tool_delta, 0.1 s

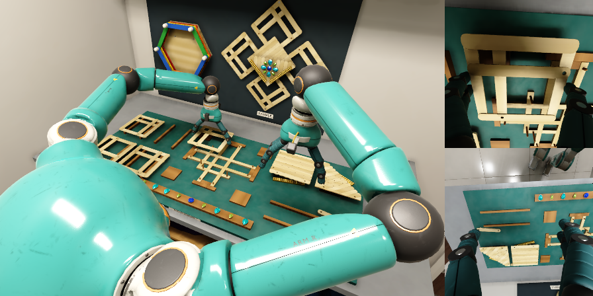R 185 454 516, 0 100 2, -90 -1 43, 126, tips 0 -75 146, 12 74 147, -12 74 147. L -33 659 946, 1 100 -1, 90 -1 -43, 126, tips 0 82 141, 12 -82 141, -12 -82 142. Base. Camera 1507, 1 60 80, 100 -2 0

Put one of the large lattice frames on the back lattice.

Rt500500500i500500500m500500500 L500500505500500500500t500494503i500504502m500504502 B500500500
